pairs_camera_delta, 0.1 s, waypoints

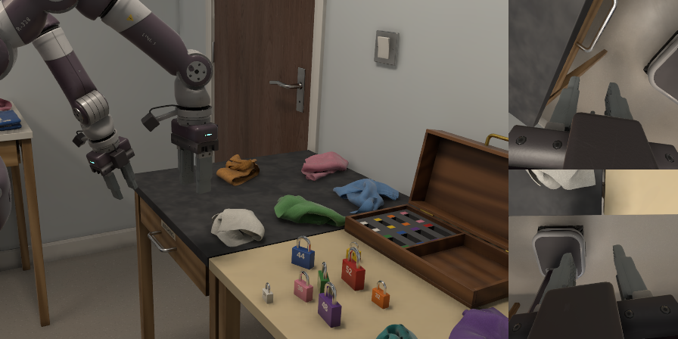R -117 25 1147, -2 95 32, 62 26 -74, 50. L -315 46 1413, 22 82 52, -64 53 -56, 35. Base. Camera 1363, 2 -95 -31

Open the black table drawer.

R: position x=+0 y=+0 z=+1 rotation rx=-0.1 ry=-0.3 rz=-0.1 | L: position x=+5 y=+24 z=+0 rotation rx=+3.6 ry=+6.5 rz=-1.8 | base forward=+0 left=-1 turn_left=+0.0
